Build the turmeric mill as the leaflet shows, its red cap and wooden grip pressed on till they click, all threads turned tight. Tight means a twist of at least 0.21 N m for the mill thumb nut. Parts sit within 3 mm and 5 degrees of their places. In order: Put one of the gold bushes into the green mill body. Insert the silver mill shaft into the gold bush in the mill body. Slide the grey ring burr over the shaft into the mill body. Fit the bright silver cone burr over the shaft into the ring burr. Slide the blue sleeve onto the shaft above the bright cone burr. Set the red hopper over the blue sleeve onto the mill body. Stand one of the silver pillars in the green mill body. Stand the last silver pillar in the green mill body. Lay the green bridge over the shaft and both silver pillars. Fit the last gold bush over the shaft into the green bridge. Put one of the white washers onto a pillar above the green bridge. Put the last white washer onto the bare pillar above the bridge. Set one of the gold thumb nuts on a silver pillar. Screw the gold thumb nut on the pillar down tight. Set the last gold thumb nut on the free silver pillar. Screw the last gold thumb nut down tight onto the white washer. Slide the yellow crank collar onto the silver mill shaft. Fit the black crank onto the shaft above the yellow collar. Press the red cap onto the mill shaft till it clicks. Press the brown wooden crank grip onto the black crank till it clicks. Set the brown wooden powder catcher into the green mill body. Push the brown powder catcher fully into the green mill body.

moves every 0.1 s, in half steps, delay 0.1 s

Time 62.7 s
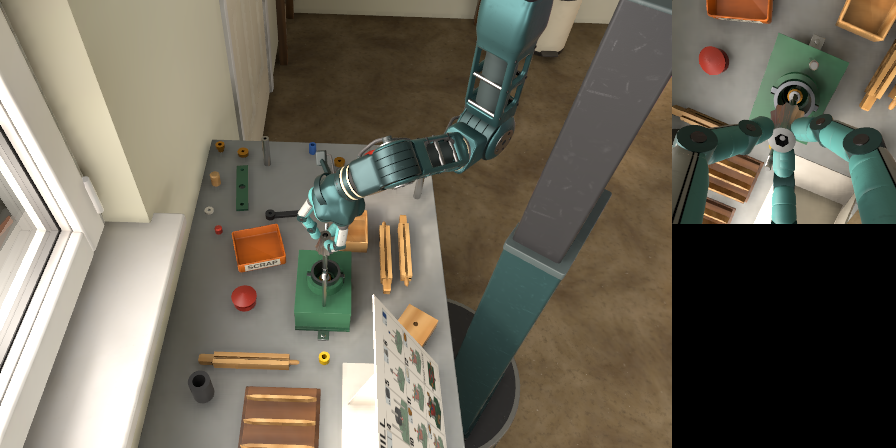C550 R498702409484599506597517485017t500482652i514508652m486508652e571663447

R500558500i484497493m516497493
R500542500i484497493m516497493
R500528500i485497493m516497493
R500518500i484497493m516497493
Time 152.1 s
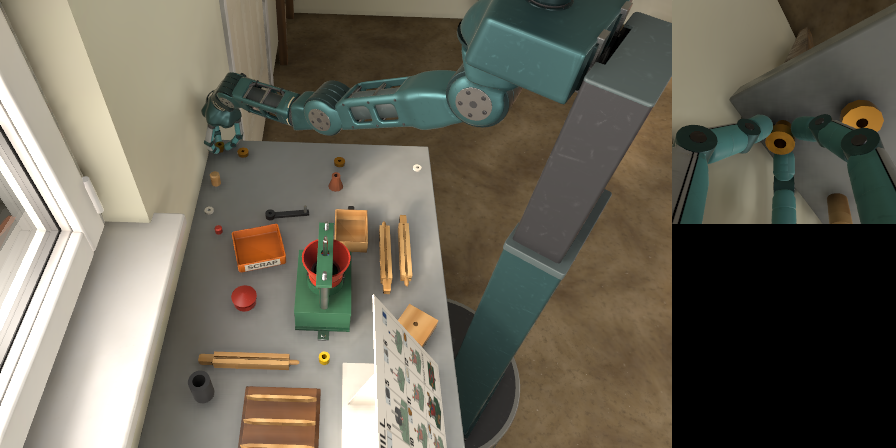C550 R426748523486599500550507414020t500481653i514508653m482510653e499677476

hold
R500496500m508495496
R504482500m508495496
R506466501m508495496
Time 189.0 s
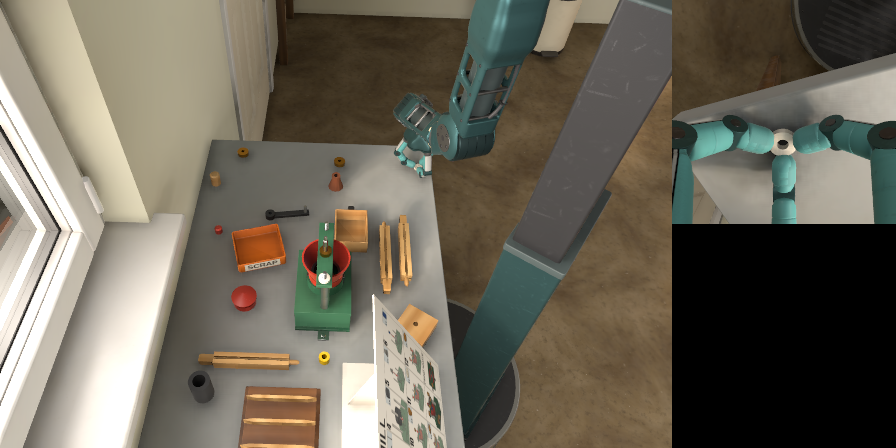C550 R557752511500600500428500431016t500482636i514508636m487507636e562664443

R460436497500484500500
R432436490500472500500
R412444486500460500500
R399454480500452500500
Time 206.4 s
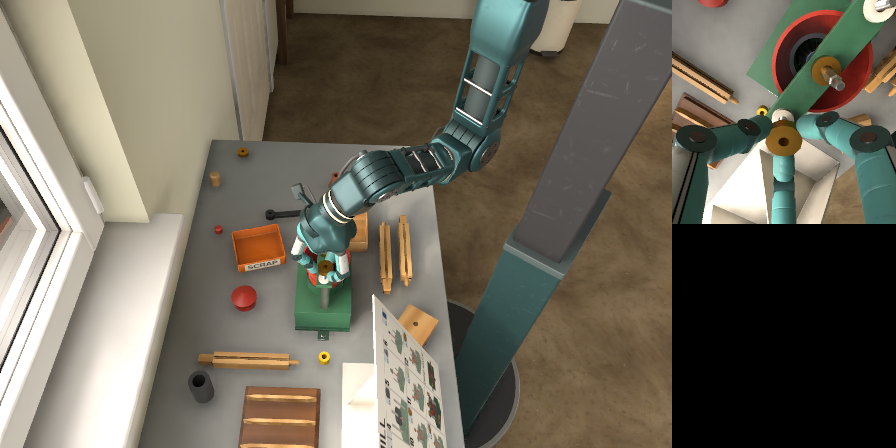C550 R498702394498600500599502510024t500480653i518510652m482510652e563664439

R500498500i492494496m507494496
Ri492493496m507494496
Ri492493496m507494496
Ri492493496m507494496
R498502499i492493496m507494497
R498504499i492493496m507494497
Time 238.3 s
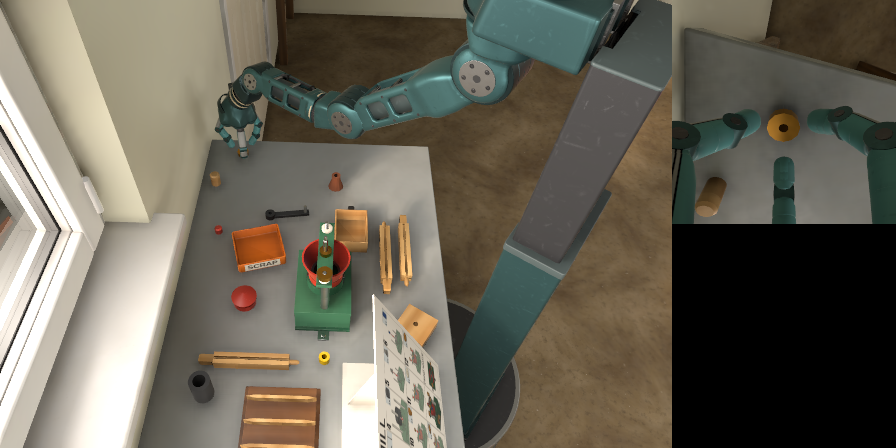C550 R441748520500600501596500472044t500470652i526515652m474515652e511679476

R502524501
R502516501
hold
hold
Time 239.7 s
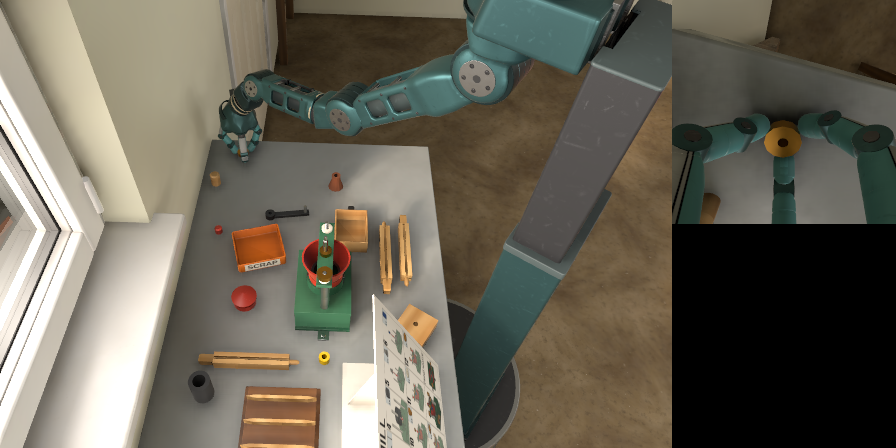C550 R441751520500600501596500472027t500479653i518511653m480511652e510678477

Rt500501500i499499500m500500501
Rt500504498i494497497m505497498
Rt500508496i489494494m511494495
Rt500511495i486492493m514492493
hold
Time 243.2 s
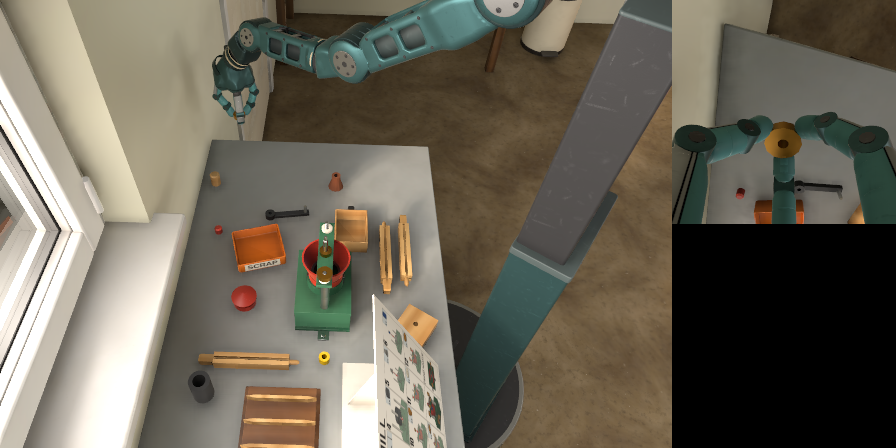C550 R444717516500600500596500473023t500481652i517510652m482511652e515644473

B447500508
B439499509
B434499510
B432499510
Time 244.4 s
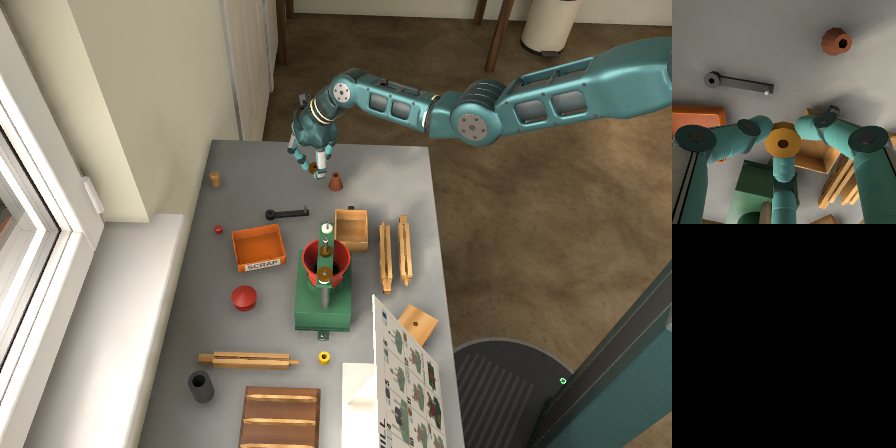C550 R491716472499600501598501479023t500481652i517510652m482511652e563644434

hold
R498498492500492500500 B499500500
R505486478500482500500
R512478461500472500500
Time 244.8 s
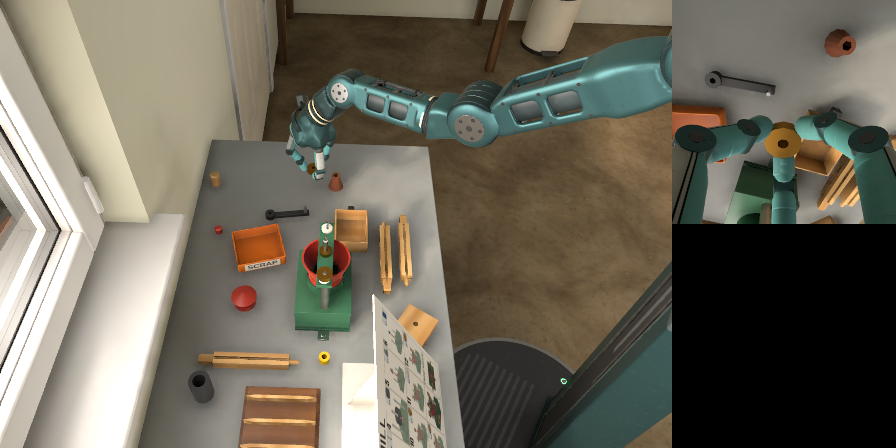C550 R490716470500600501599500485023t500481652i517510652m482511652e564646433

R509474455500466500500i488494495m513491493
R505478453498462499500i488494495m513491493
R503476454498460499500i488494494m513491493
R505476453498460499500i487494494m513492493
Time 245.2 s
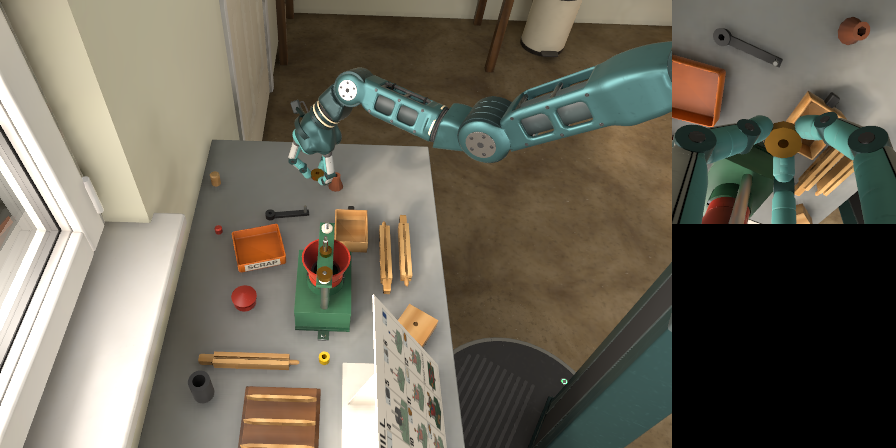C550 R492711461500600501599500511023t500481652i517510652m482511652e567650429

R508474452498460499500i487494494m513492493
R509472450500460500500i488494494m513492493
R509472450500460500500i488494494m513492493
R506474451499460497500i487494494m512492493
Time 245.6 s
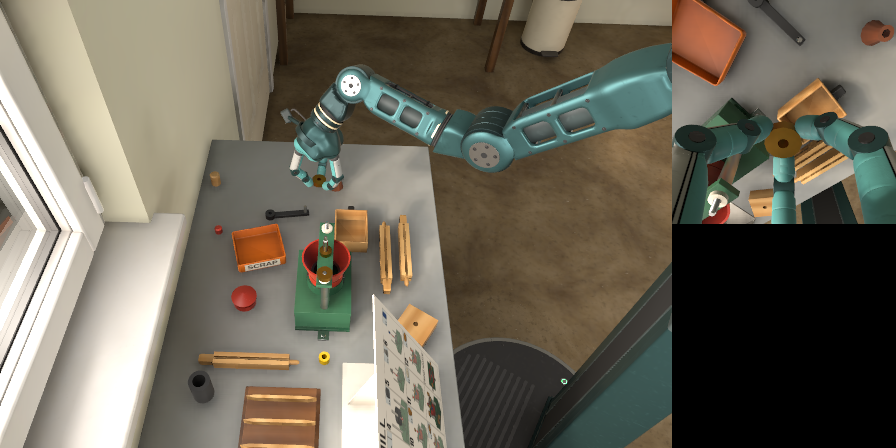C550 R494706452499600501594500535023t500481652i517510652m482511652e568652427

R505474453499460497500i487494494m512492494
R505476453498460499500i487494494m512492494
R509476450498462499500i487494494m512492494
R509474450498462499500i487494494m512492494
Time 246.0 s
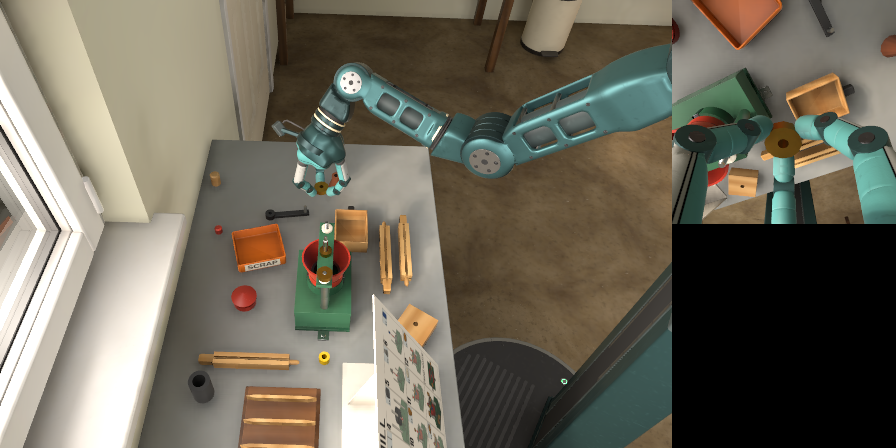C550 R495700441500600500578500563023t500481652i517510652m482511652e568653424

R508474452498460499500i487494494m512492494
R506474451498460499500i487494494m512492494
R507476454500460500500i487494494m512492494
R506482455500464500500i487494494m512492494
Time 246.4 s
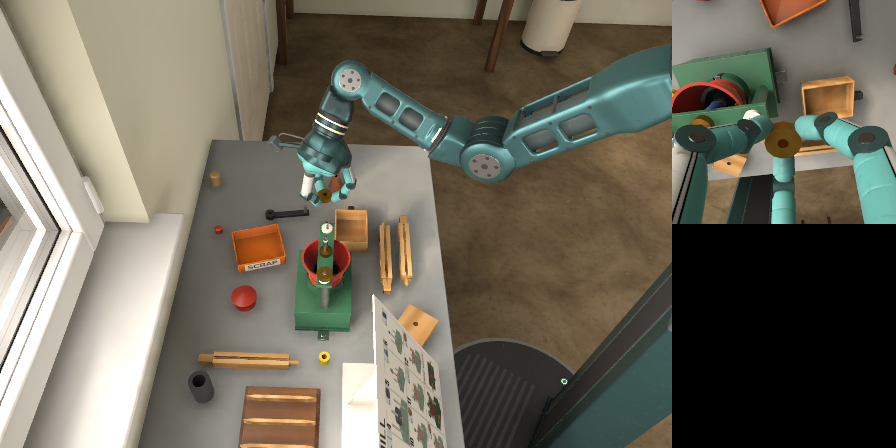C550 R497695431500600500557500582023t500481652i517510652m482511652e566653421

R505492462498468499500i487494494m512492494
R504508472498478499500i487494494m512492494
R503522486500488500500i487494494m512492494
R501522494i487494494m512492494
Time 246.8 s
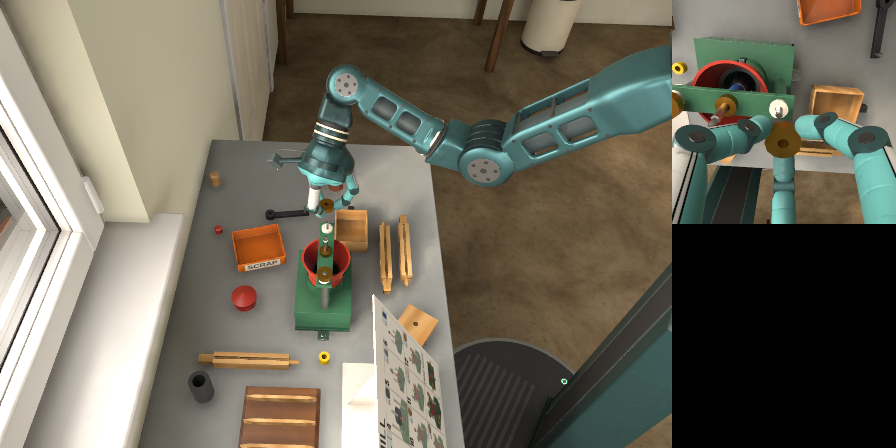C550 R498696425500600500542500591023t500481652i517510652m482511652e566653419

R501512498498498499500i487494494m512492494
Ri487494494m512492494
R500500500500500500500i487494494m512492494
Ri487494494m512491494
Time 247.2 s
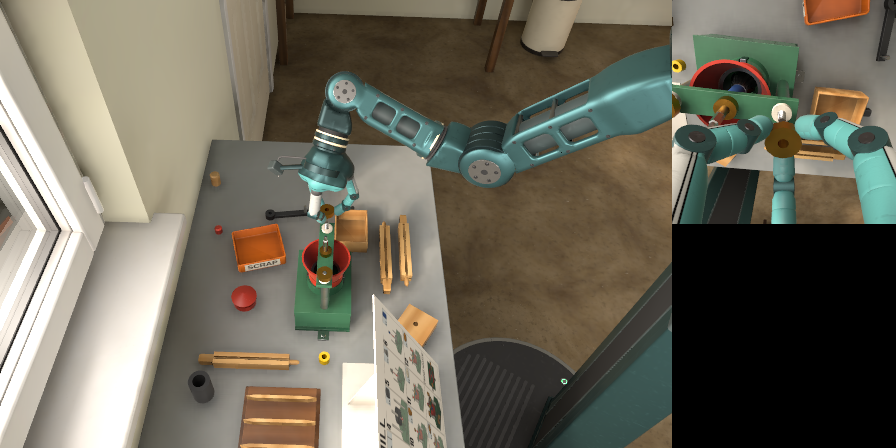C550 R498698425500600500541500591023t500481652i517510652m482511652e566653419

Ri487494494m512491494
R500502500i487494494m512491494
R503510499501500503500i487494494m512491494
R504520497i487494494m512491494
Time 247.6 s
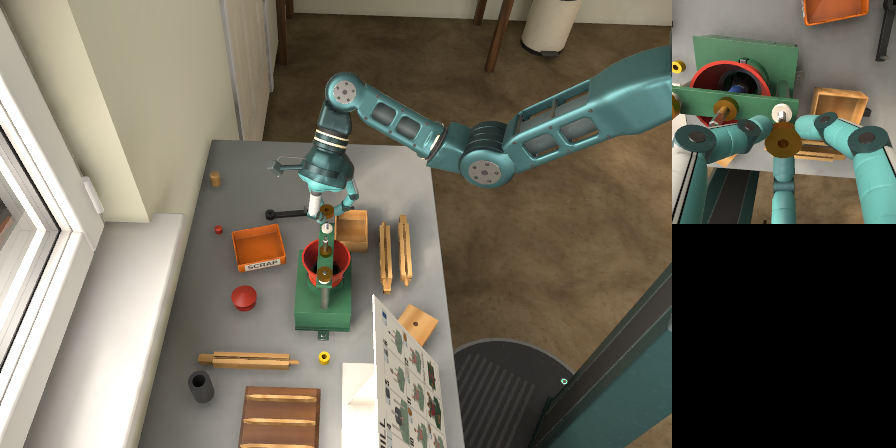C550 R498698424499600500541500591023t500481652i517510652m482511652e566654419

R504524497501500503500i487494494m512491494
R500518500i487495494m512491494
R500510500i487495494m512491494
Ri487495494m512491494
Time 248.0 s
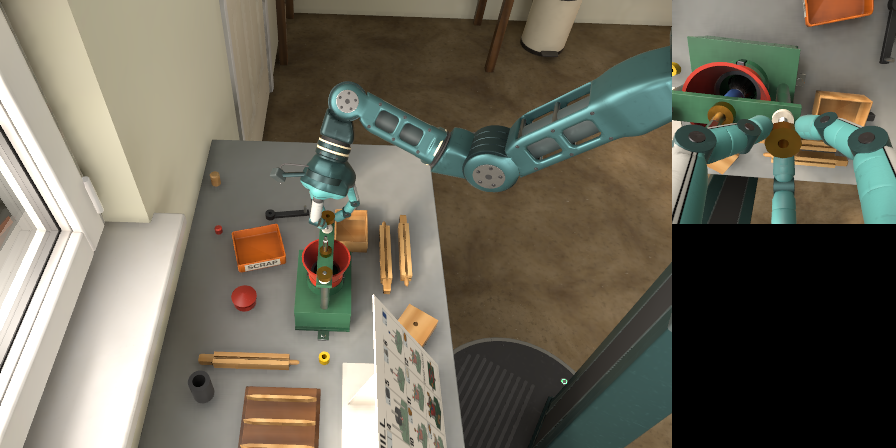C550 R498702424498600500541500591023t500481652i517510652m482511652e568655418

R500500500i487495494m512491494
R500500500i487495494m512491494
Ri487495494m512491494
R500500500i487495494m512491494
R498502499i487495494m512491494
R498504499i487495494m512491494
R500506500i487495494m512491494
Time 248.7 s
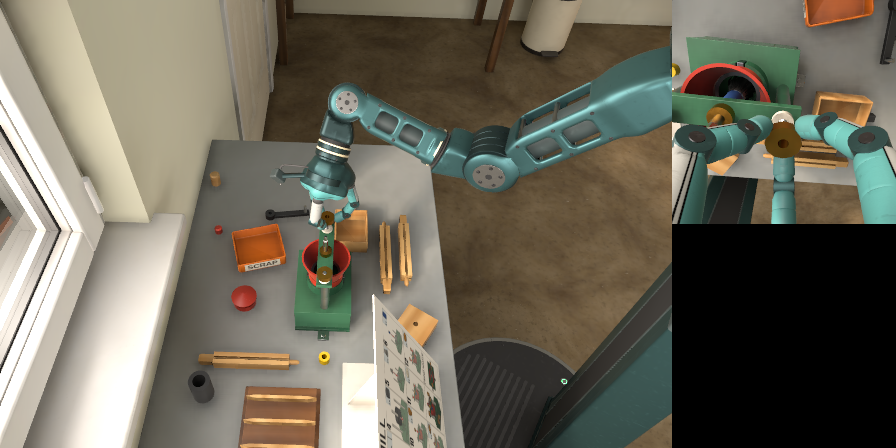C550 R498703424498600500541500591023t500481652i517510652m482511652e568655418

R500508500i487495494m512491494
R502510501i487495494m512491494
R500510500i487495494m512491494
R500510500i487495494m512491494
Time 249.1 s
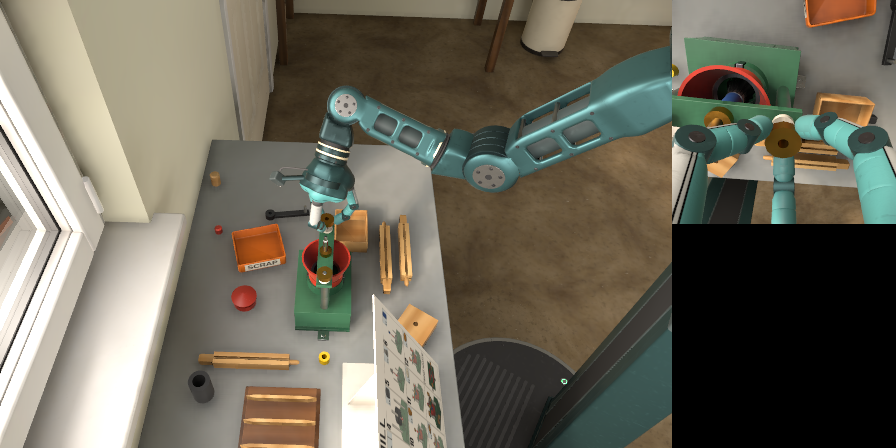C550 R498704424498600500541500591023t500481652i517510652m482511652e568655418

Ri487495494m512491494
Ri487495494m512491494
Ri487495494m512491494
Ri487495494m512491493
R500500500t500507497i490496495m509493495
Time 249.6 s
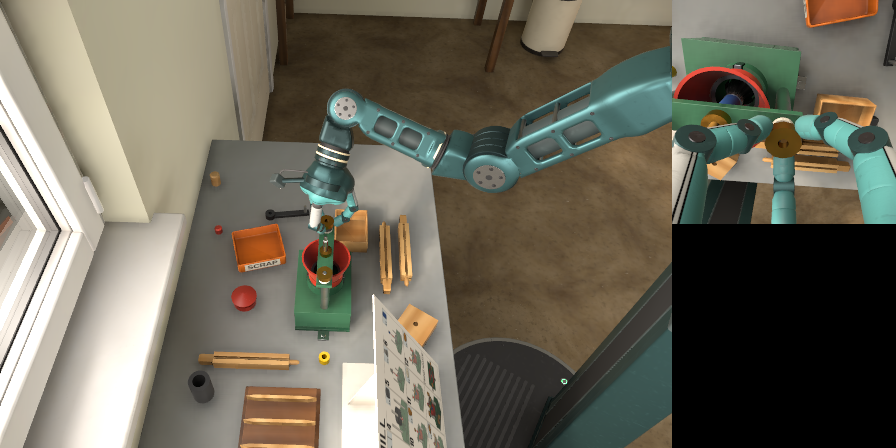C550 R498706424498600500541500591023t500481652i517510652m482511652e568655418

R500502500t500502499i497499499m503498499
R500504500t500499500i501500500m499500500
Rt500499500i501501500m499501500
Rt500498500i501501500m499501500
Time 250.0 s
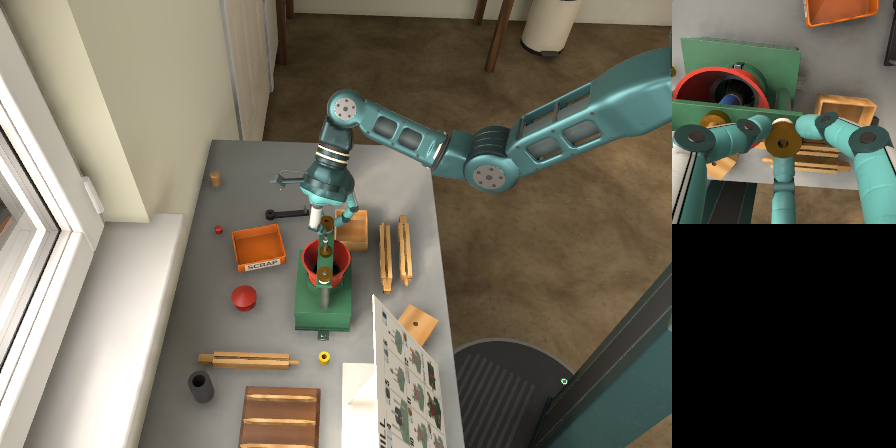C550 R498706424498600500541500591027t500479652i518510653m480512652e568655418

Rt500498500i502501500m498501500
Rt500494500i506503500m495503500
Rt500491500i508505500m492504500
R497500501499500497500m495503500
R487498499
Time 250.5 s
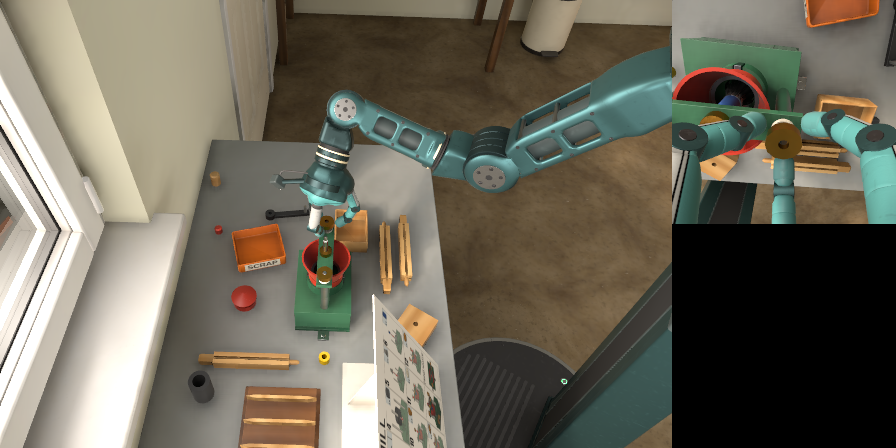C550 R498706424498600500541500591041t500471652i524514652m474515652e567655418

R475498495
R476500482
R480500471
R469500469m504498500
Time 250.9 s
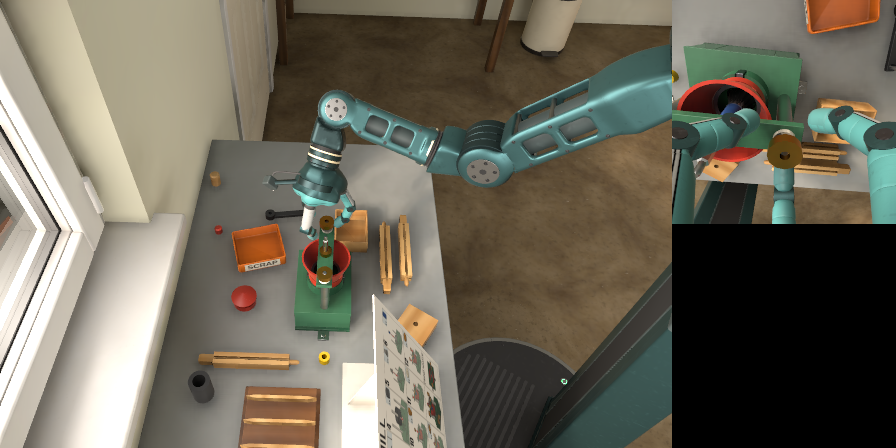C550 R494706422500600500541500591049t500469652i527516653m469518653e564652417

R456498480m506497499
R450500507m508496499
R454500534m510494498
R479498559
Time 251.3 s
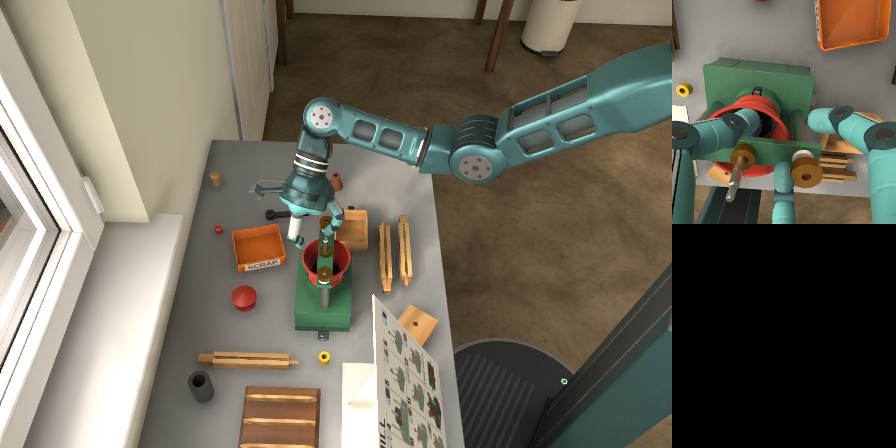C550 R487706419500600500542500591047t500469652i527516653m471517653e556644418

R510500565
R540502540m498501500
R552500508m496502501
R545500477m496502501
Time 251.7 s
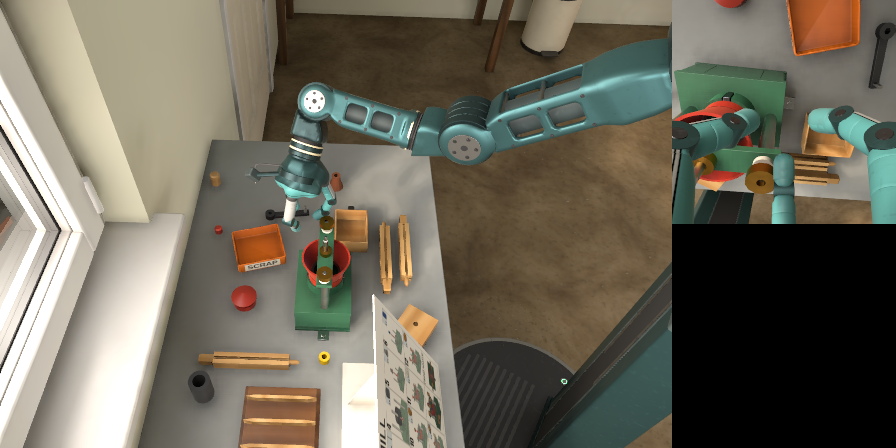C550 R489706429500600500542501591043t500469652i527516653m476514652e560648421

R526500462
R507502454m497502501
R488502455
R467500464m503498499
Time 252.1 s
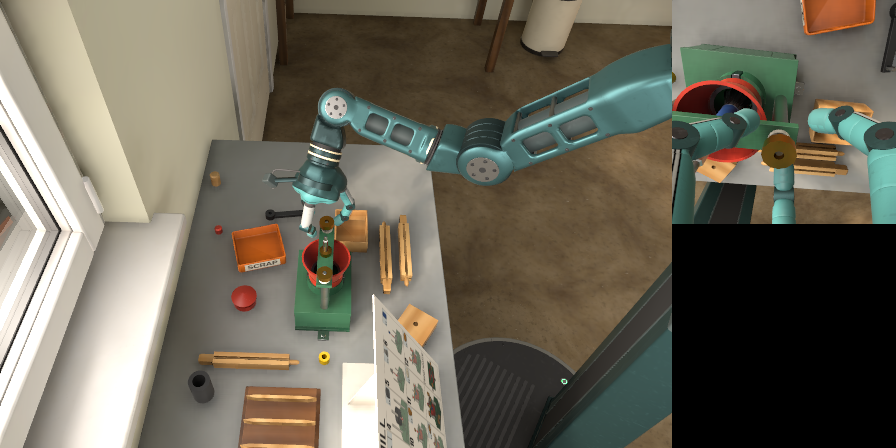C550 R494706422500600500541500591049t500469652i527516653m469518654e564652417

R453498477m505497499
R450498507m507496498
R456498535m508495498
R481498556m507496498
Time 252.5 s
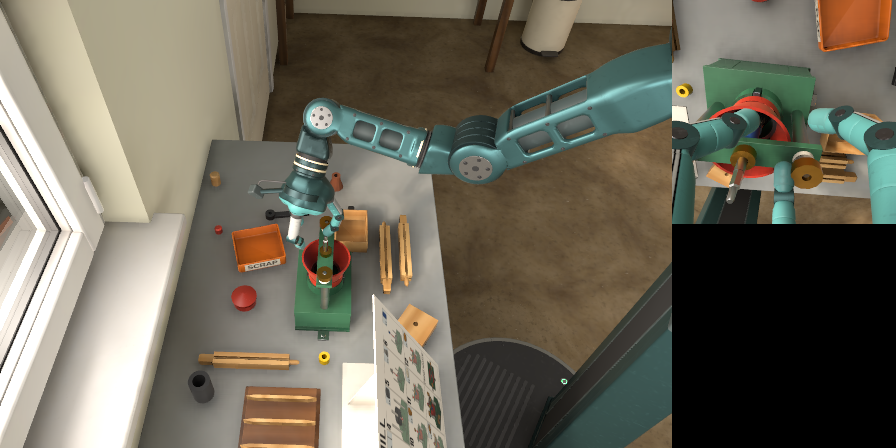C550 R487706419500600499541500591048t500469652i527516653m471517653e556644418

R508500564m504498499
R538502544
R552502510m498501501
R544500478m496502501
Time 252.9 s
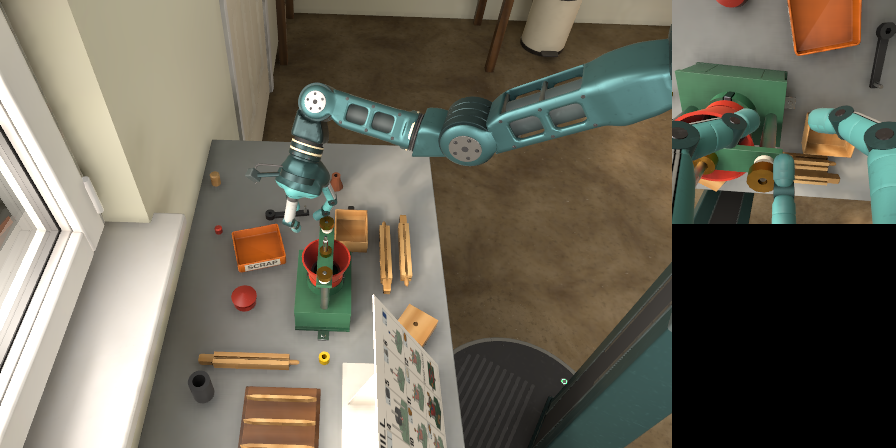C550 R489706429500600500542501591042t500469652i527516653m477513651e561648421

R526500462m496502501
R506500451m495503501
R487500452
R467500464m502499500
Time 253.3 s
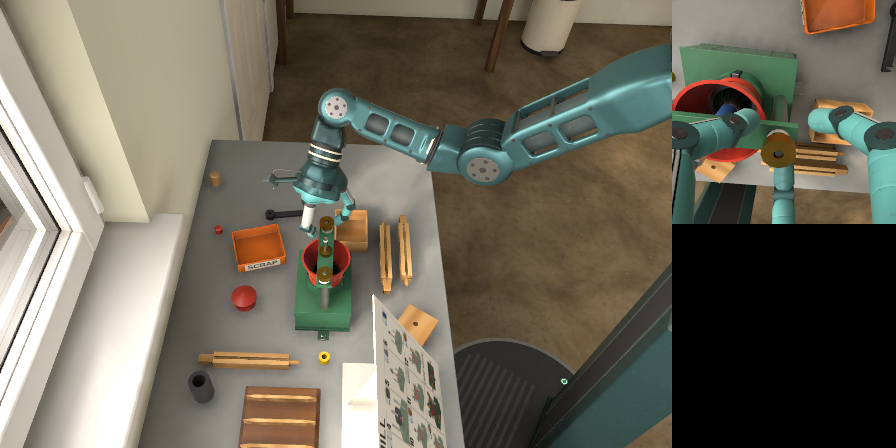C550 R495706422500600500541500591049t500469652i527516653m469518653e564652417

R452500479m504498500
R451500510m505497499
R457498536m507496498
R482498558m507496498
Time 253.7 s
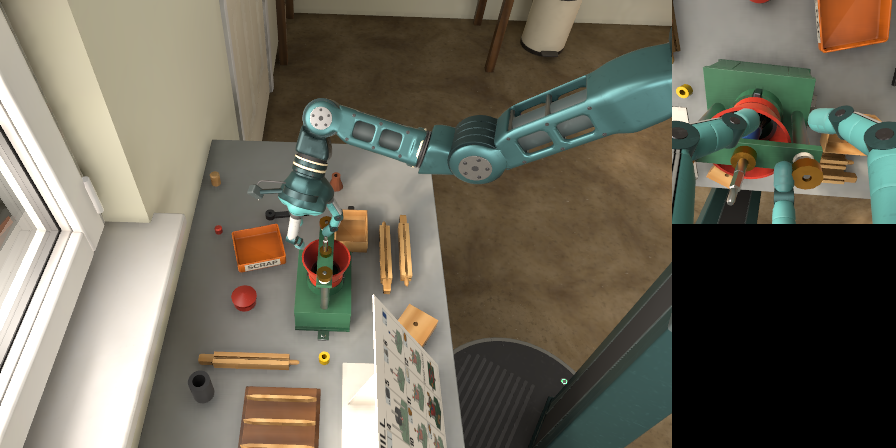C550 R487706419500600500542500591048t500469652i527516653m470517653e556644418

R510500565m504498499
R538504544m500500501
R552502510m498501501
R546500479m497502501
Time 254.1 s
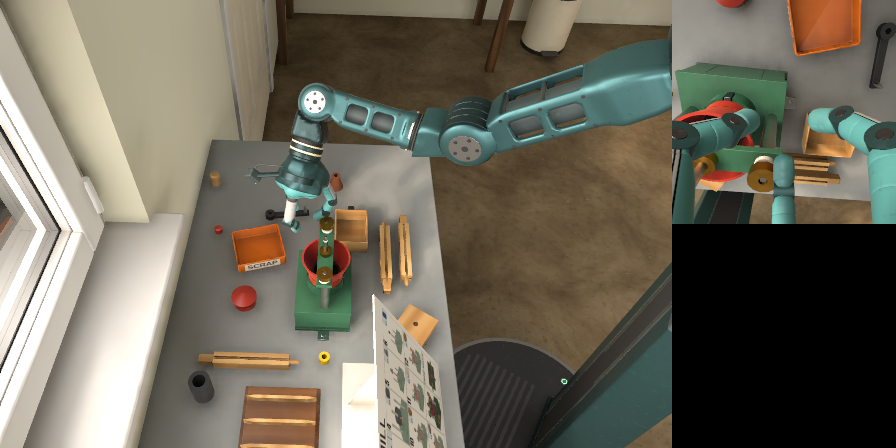C550 R489706429500600500542501591043t500469652i527516653m476514652e560648421

R527500463
R508500452m496502501
R487500452
R467500464
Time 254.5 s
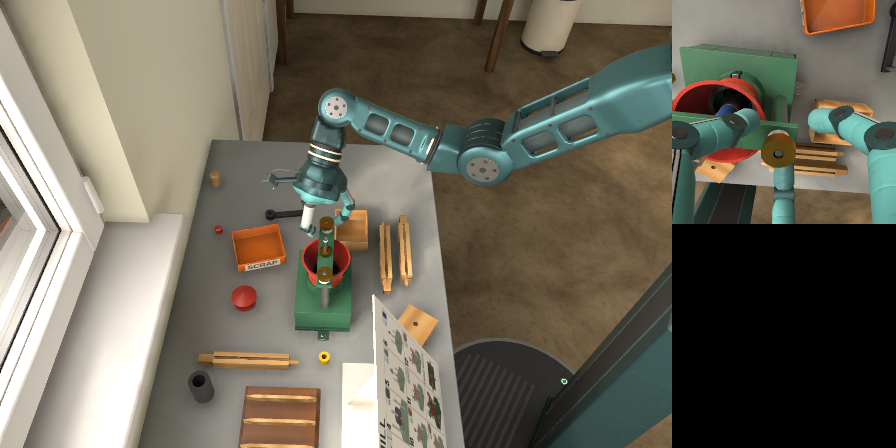C550 R494706422499600500541500591049t500469652i527516653m469518653e564652417

R454500479m505497499
R450500509m507496498
R456498535m508495498
R481498556m507496498
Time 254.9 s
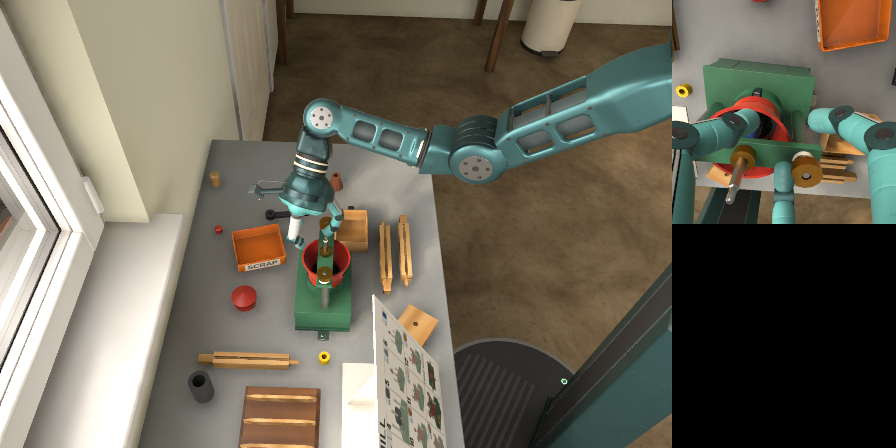C550 R487706419500600499541500591048t500469652i527516653m470517653e556644418

R509500567
R538504544
R552502510m497501501
R544498478m497502501
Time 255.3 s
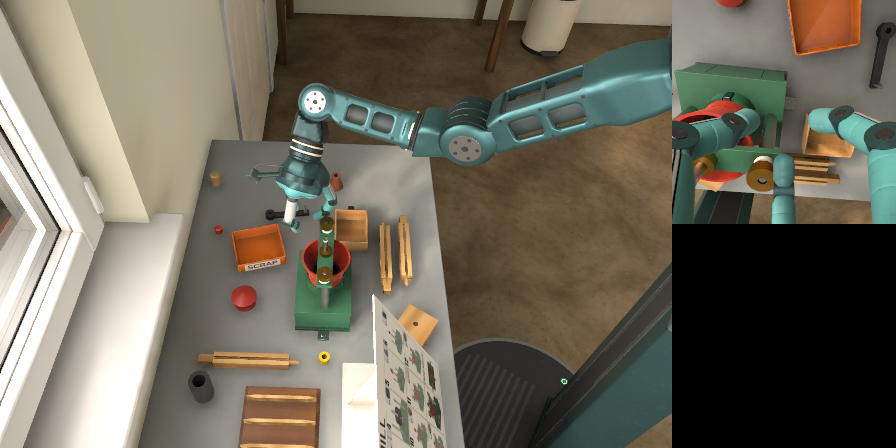C550 R489707429500600500542501591043t500469652i527516653m477513651e560648421

R527498460m496502501
R505500453m496502501
R487500454
R467500464
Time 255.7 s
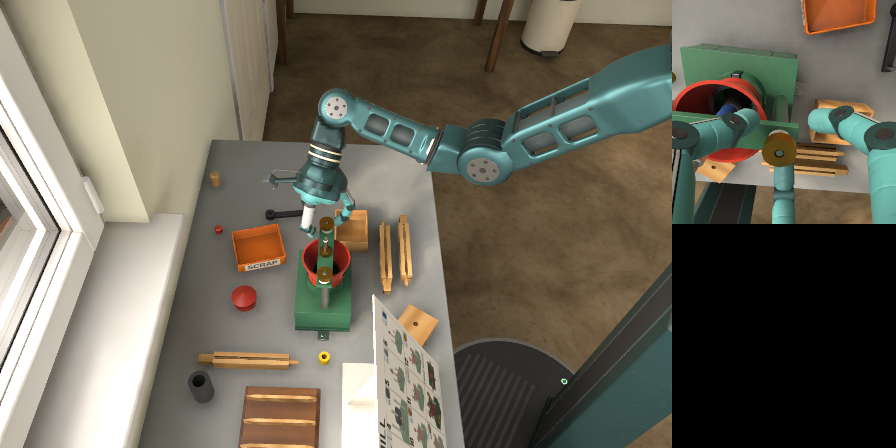C550 R494706422500600500541500591049t500469652i527516653m469518653e564652417

R452500479m505497499
R450500509
R454498534m508496498
R481498556m507496498
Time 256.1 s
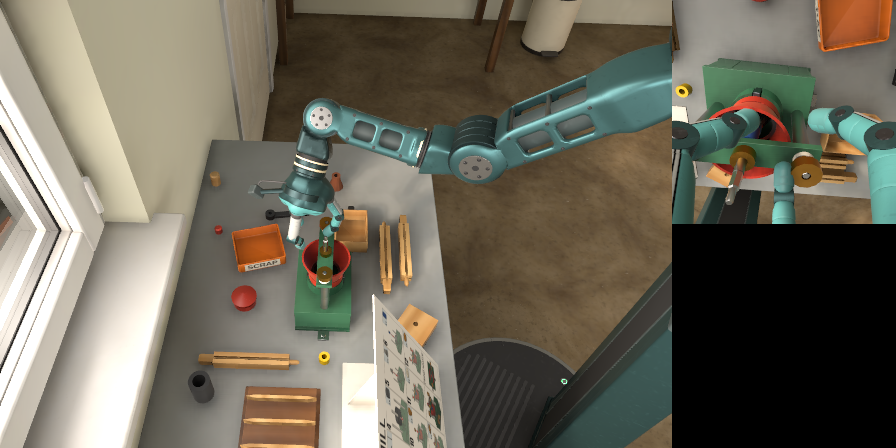C550 R487706418501600499542501591049t500469652i527516653m469518653e556644418

R507500566m505497499
R537502545
R551502512m498501501
R544498478m497502501
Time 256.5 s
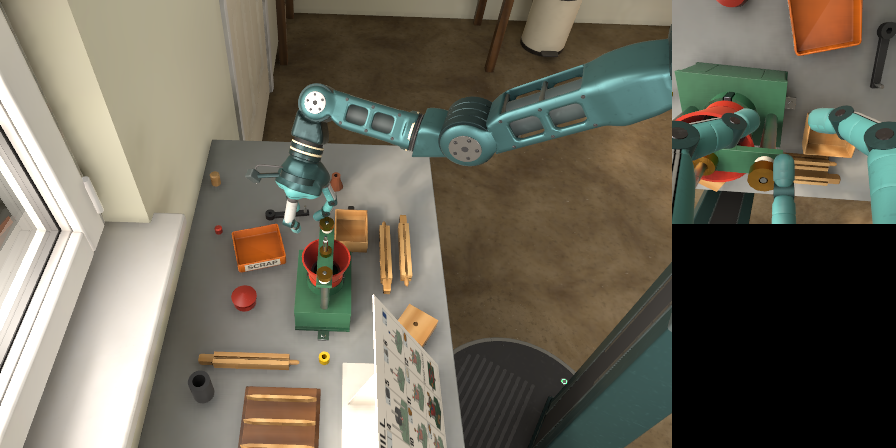C550 R489706429500600500542501591043t500469652i527516653m477513651e560648421

R529498464m496502501
R526502469m496502501
R525504484
R517504498
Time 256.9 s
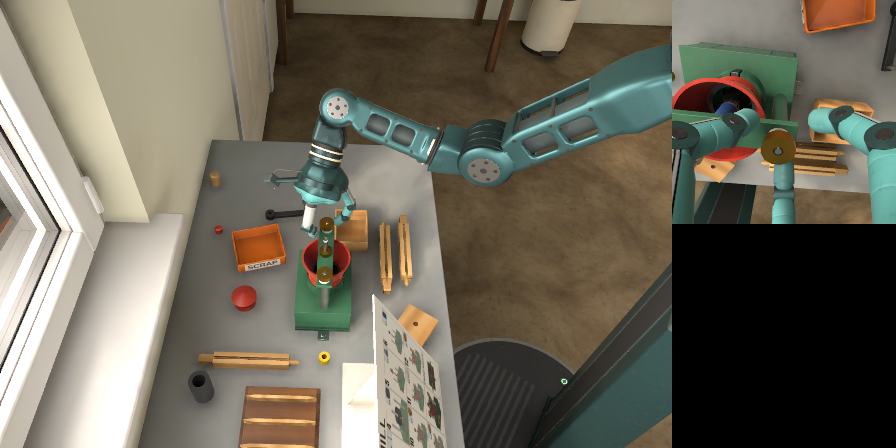C550 R497707424499600500541500591046t500469652i527516653m472516653e567654418

R507500504
hold
hold
R485498499
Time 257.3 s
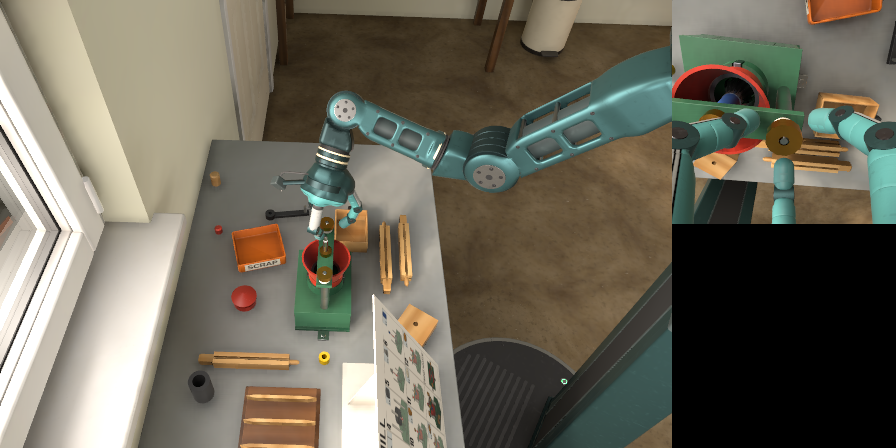C550 R498707424499600500541500591046t500469652i527516653m472516653e568655418

R471496495501500498500
R468496483
R477498471
R469500469m505497499
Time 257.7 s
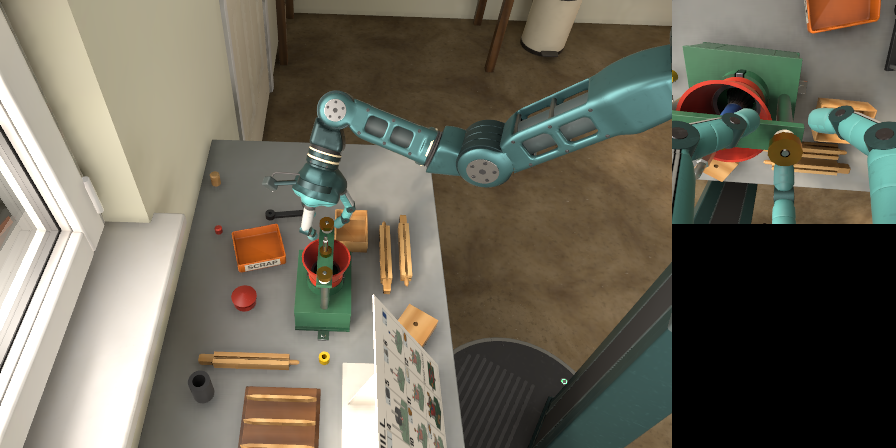C550 R494706422501600500541499591050t500469652i527516653m468519654e563651417

R456500480m507496498
R450500507m509495498
R456500535m510494497
R480500557
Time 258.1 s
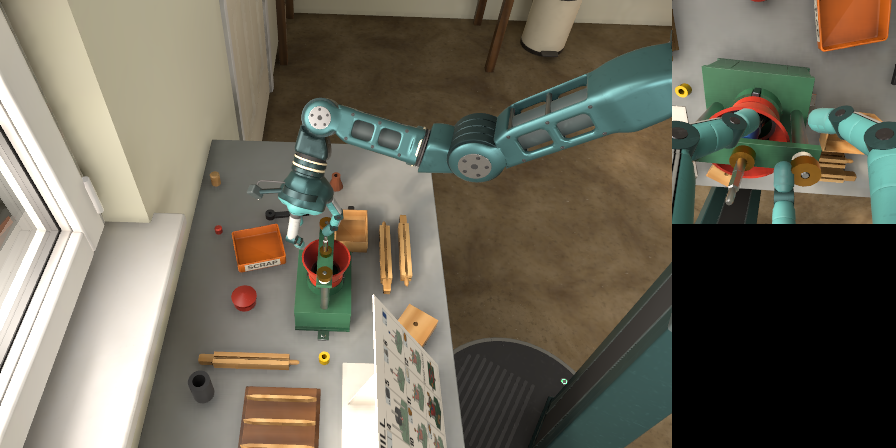C550 R486706419501600500542500591047t500469652i527516653m472516653e555643418

R512502561m503498499
R539502537m499501501
R554500505m497502501
R558500477m497502501
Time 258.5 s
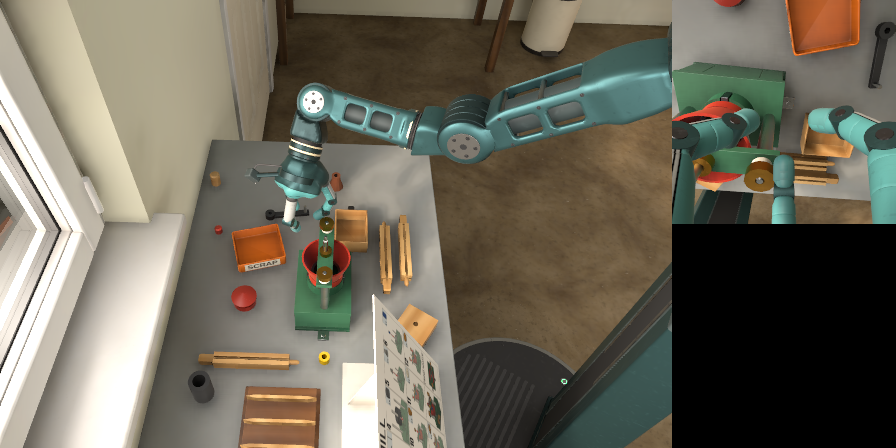C550 R489707429500600500542500591044t500469652i527516653m476514652e560647421

R552502467
R533504473m497501501
hold
hold
